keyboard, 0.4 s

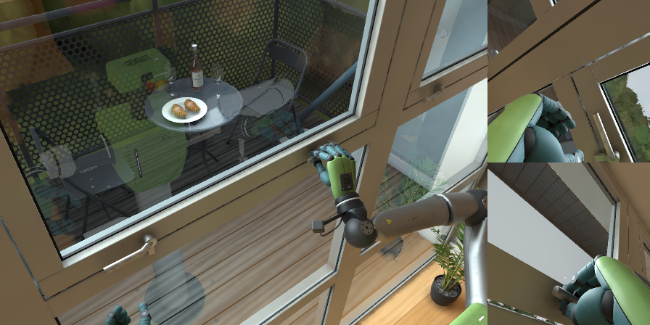R 182 695 825, -40 21 89, 7 -96 26, 0, tips 14 42 123, 23 51 126, 4 50 125, -13 61 123, -27 62 110. L -201 709 404, 0 2 100, 95 -33 0, 31, tips 15 -24 124, 21 -70 126, 4 -70 125, -12 -70 122, -28 -72 109. Camera 2180, 0 66 75, 100 0 0

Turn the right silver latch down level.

R> f11 i4 l5 thumb -1 -1 0 index 0 -2 -1 ring 0 1 1 little -2 2 0
